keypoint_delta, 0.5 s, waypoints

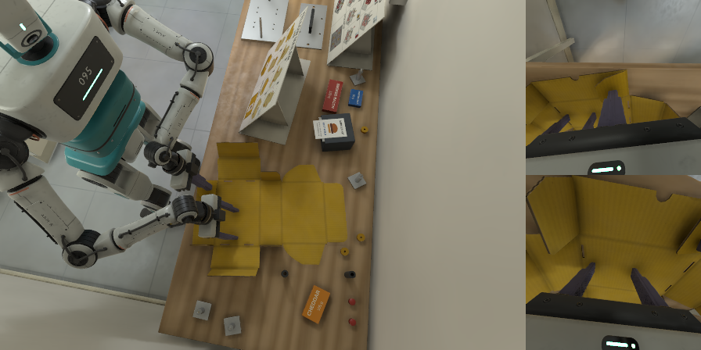R -137 1016 183, 41 91 0, 1 0 100, 85. L -236 1002 315, 37 92 -11, 5 10 99, 0. Base. Camera 1815, -3 94 34, 100 4 0

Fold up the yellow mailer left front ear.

R499514501497502496497502505 L502478519500501502499500494
